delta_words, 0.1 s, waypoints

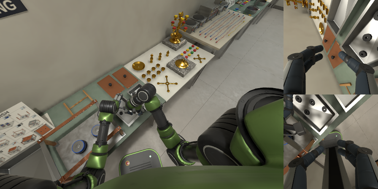R -41 663 277, 3 100 1, 99 -3 13, 31, tips 0 -25 145, 12 24 147, -12 24 146. L -166 743 426, 16 52 84, -18 85 -49, 37, tips 0 28 145, 12 -26 147, -12 -26 147. Base. Camera 930, 0 85 53, 100 0 0

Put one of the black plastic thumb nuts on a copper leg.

R right 1 up 1 ccw 1 open 1t500500500i500500500m500500500 L down 15 away 1 tipnear 9 ccw 15 tipright 9 open 1t500500500i500500500m500500500 B499500500
